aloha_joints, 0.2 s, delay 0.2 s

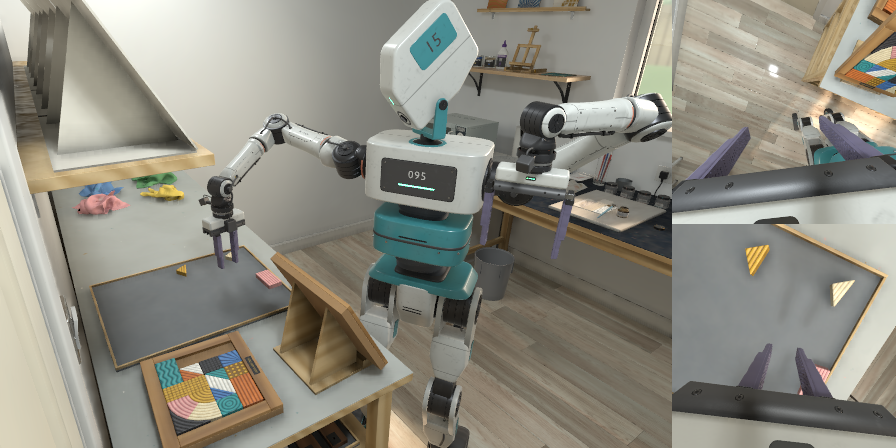R joints 56 110 -83 105 -85 64 101, 246 -582 81, 0 1 -100, -96 28 0, 44. L joints -11 130 37 114 -46 91 -138, 339 281 382, 0 0 -100, 0 -100 0, 128. Torso joints 397. Base. Camera 1264 307 804, -82 -40 -41, -44 90 1
[-0.200, 2.271, 0.652, 1.989, -0.798, 1.586, -2.410, 1.00, 0.984, 1.918, -1.442, 1.836, -1.481, 1.109, 1.766, 0.34, 0.397, 0.000, 0.000, 0.000]

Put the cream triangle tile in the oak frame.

[-0.201, 2.271, 0.652, 1.989, -0.799, 1.585, -2.410, 1.00, 0.997, 2.065, -1.636, 1.689, -1.338, 0.979, 1.737, 0.34, 0.396, 0.000, 0.000, 0.000]
